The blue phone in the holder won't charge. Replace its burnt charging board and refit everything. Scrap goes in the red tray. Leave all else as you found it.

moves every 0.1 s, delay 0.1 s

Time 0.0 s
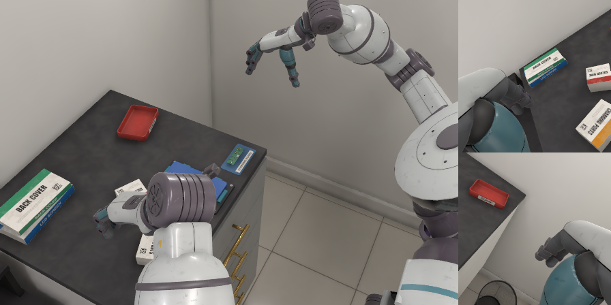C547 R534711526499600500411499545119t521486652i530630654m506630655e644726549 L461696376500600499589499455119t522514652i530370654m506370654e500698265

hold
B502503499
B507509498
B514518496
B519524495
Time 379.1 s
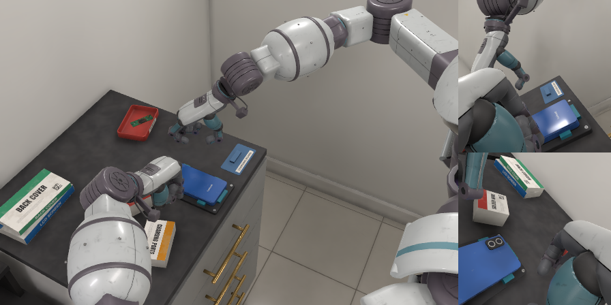C547 R483731481499600502400499494027t524525633i525591635m509554592e609668533 L472733434522595521457529414000t530445600i526441654m508446593e473681292

R521494528499479500500 L514512545502499500500
R514495520499485500500 L512512540
R507498510499492499500 L507515525501500500500e499508522
L502516509
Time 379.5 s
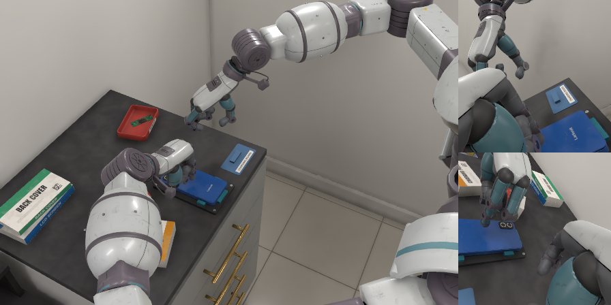C547 R491729492499600500406499466027t524525633i525591635m509554592e623665536 L478739453523595522458530415000t530445600i526441654m508446593e471686311

L499514500
L500513498
L500512499
L500517499
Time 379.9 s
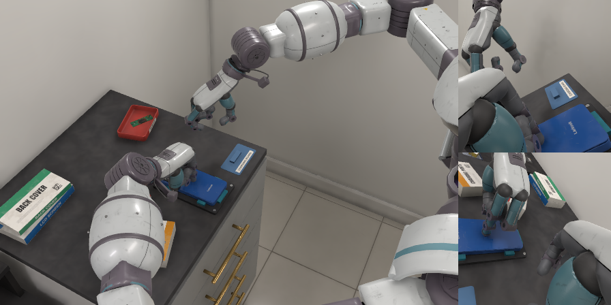C547 R491728491500600500406500466027t524525633i525591635m509554592e623665536 L478742453523594524458531415000t530445600i526440654m508446593e471688311

L500522500
L501524500
L500518499
L500510499e499497500
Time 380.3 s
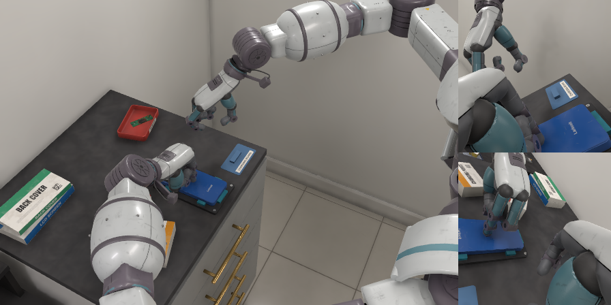C547 R491729491500600500406500466027t524525633i525591635m509554592e623665536 L478743454523594525458533415000t530445600i526440654m508446593e472690311

L501501500e498492499
L501491500e497490499
L500481498498500502500e496485499
L498475492497500502500e496480495
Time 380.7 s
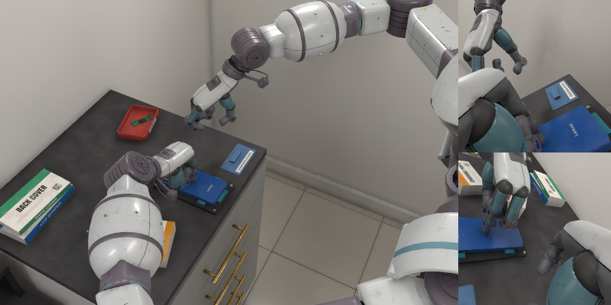C547 R491729492500600500406500466027t524525633i525591635m509554592e623665536 L478739453522595522458530414000t530445600i526440654m508446593e470686310

L493479477e499483482
L489487462
L485490454500500500500
L485492452e508493460
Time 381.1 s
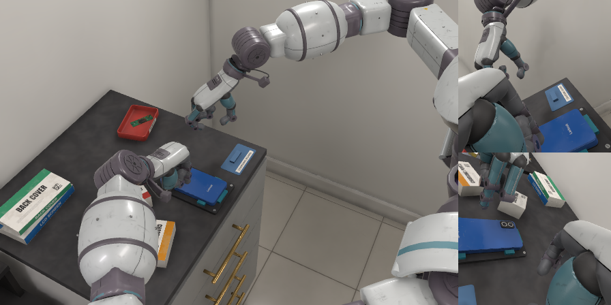C547 R491729491500600500406500466027t524525633i525591635m509554592e623665536 L473732439521596521458528414000t530445600i526440654m508446593e472681298

L486492453e509492461
L488492456e510493464
L490495465
L493496475
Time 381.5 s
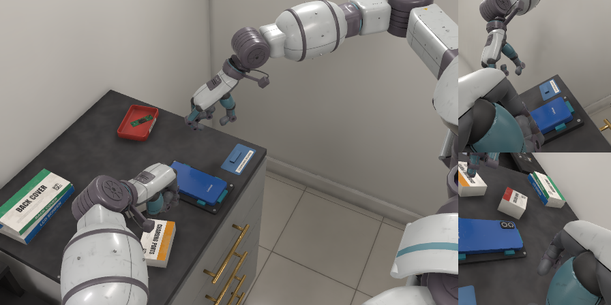C547 R491729491500600500406500466027t524525633i525591635m509554592e623664536 L468728420521596521458528414000t530445600i526440654m508446593e476678282

L496499487
hold
hold
hold
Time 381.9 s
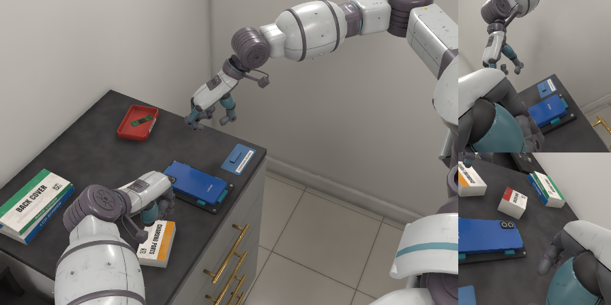C547 R491729491500600500406500466027t524525633i525591635m509554592e623664536 L467728417521596521458528414000t530445600i526440654m508446593e477678279

R508491501t500498501i500502501 L504493494
R515482501t498495506i498506506 L509486488
R518478500t497492512i498507511 L512481485
R517483500t497491516i497510516 L513481484
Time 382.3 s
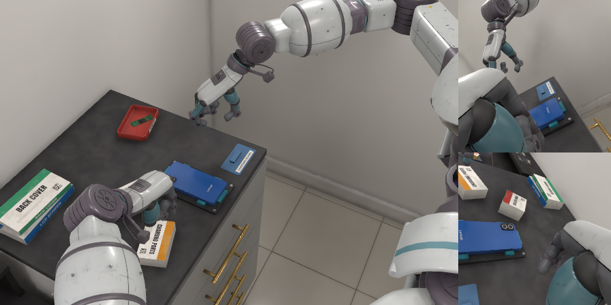C547 R496723492499600500406499466035t523520639i523597641m509554592e628662536 L470723413521596521458528414000t530445600i526440654m508446593e478675275

R510491501t499493512i499504511 L510482485e505488485
Ri499503506 L507486489
L503493494
hold
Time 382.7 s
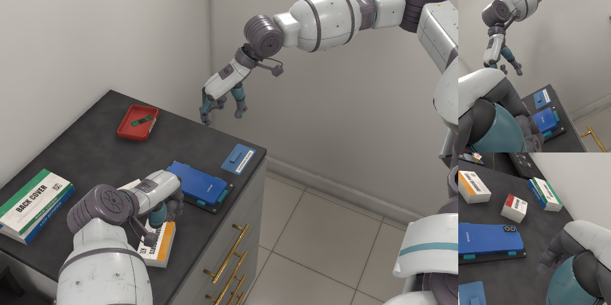C547 R498720492500600500406500466045t522513652i521603653m509554592e630662537 L473717408521596521458528414000t530445600i526440654m508446593e480672269

L500500500
Rt500499500
hold
hold
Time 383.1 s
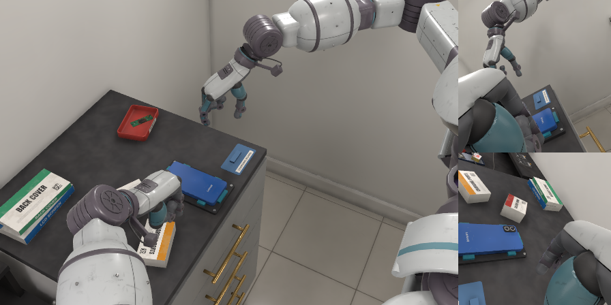C547 R498720492500600500406500466045t522513652i521603653m509554592e630662537 L473717408521596521458528414000t530445600i526440654m508446593e480672269

Lt499500503i500497501
Lt498502520i498480504m500498513
Lt495522546i499457505m499488538
Lt493556548i502446501m498453555
Lt494561530i504454496m498429544
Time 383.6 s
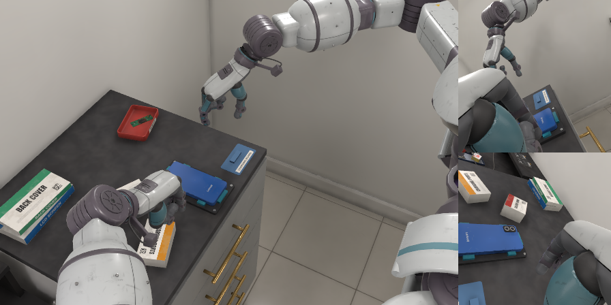C547 R498720492500600500406500466045t522513652i521603653m509554592e630662537 L473717408521596521458528414009t527455635i524409659m507441621e480672269

Lt497546507i505471495m499438521
Lt499521498m500471502
Lt499509499m500489500
Lm500496500
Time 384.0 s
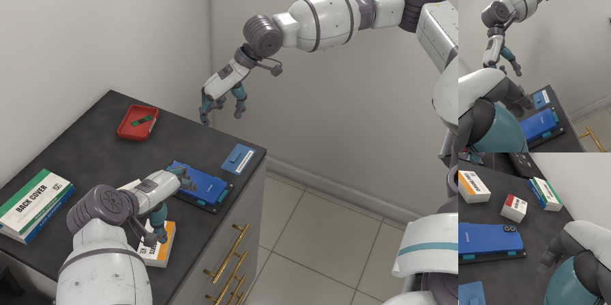C547 R498720492500600500406500466045t522513652i521603653m509554592e630662537 L473717408521596521458528414118t522511652i529371654m506374654e480672269

hold
hold
hold
hold
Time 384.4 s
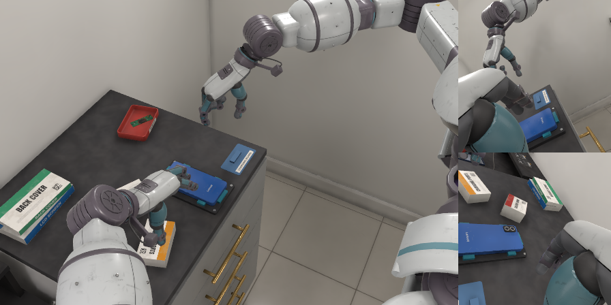C547 R498720492500600500406500466045t522513652i521603653m509554592e630662537 L473717408521596521458528414119t521514651i530371654m506370654e480672269

hold
hold
hold
hold
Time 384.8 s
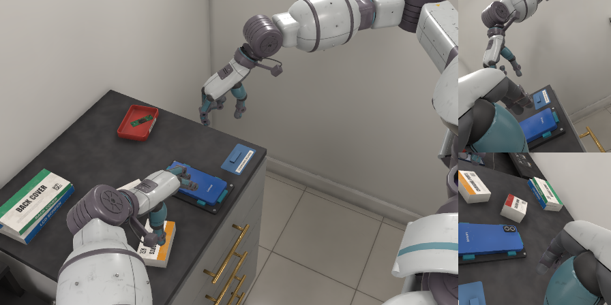C547 R498720492500600500406500466045t522513652i521603653m509554592e630662537 L473717408521596521458528414119t521514651i530371654m506370654e480672269

hold
hold
hold
hold
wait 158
done
